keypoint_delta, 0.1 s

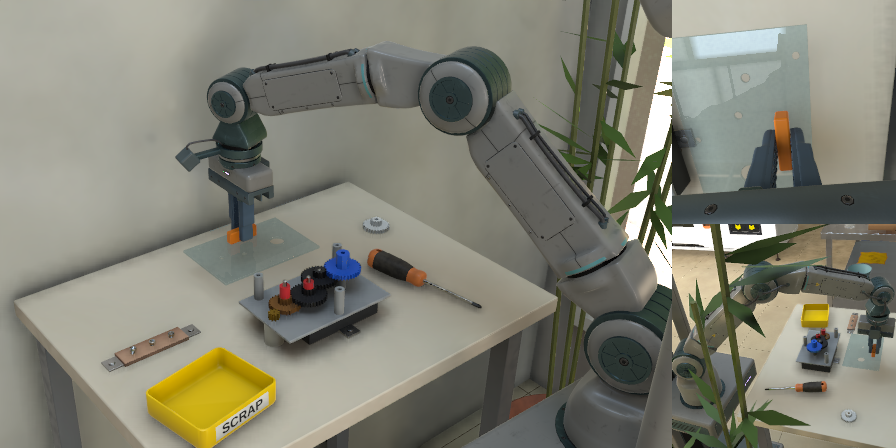R -131 704 1225, 0 100 -1, -63 1 77, 11. Camera 1617, 1 49 87, 100 -2 0

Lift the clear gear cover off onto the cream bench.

R499530502492500510506500492
